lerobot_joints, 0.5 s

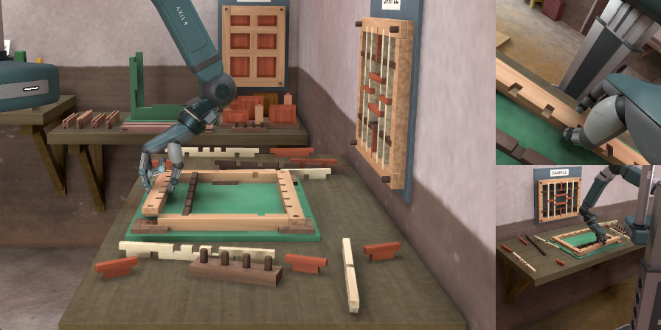R joints -51 60 92 68 -161, 319 282 46, 11 -18 -98, -81 -59 2, 13, tips 14 28 124, 15 67 125, 7 45 63. Torso joints 717. Base. Camera 1269 -735 413, -57 79 -22, 81 58 1
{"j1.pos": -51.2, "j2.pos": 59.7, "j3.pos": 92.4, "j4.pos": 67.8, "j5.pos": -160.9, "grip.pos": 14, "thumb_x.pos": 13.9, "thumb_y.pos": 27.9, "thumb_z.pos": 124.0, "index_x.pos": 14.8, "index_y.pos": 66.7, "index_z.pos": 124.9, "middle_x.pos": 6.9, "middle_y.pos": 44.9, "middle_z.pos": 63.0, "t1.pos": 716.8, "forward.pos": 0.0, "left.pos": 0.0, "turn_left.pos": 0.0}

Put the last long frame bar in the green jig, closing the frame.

{"j1.pos": -51.4, "j2.pos": 60.3, "j3.pos": 92.3, "j4.pos": 67.5, "j5.pos": -160.1, "grip.pos": 0, "thumb_x.pos": 16.8, "thumb_y.pos": 50.4, "thumb_z.pos": 117.1, "index_x.pos": 18.2, "index_y.pos": 45.2, "index_z.pos": 117.8, "middle_x.pos": 6.9, "middle_y.pos": 45.0, "middle_z.pos": 63.0, "t1.pos": 716.9, "forward.pos": 0.0, "left.pos": 0.0, "turn_left.pos": 0.0}
